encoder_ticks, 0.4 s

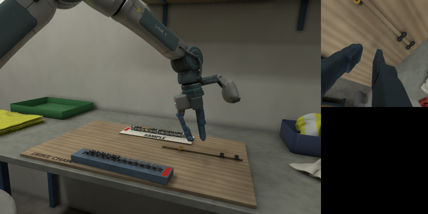R joints 49 36 84 -13 50 126, 430 -528 103, -2 -25 -97, 22 -94 24, 24. Torso joints 64. Base. Camera -247 -481 345, 97 13 -22, 14 -99 5
2606,2454,3005,1897,2621,3479,24,64,0,0,2048

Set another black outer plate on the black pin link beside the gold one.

2625,2586,2801,1903,2698,3637,24,64,0,0,2048
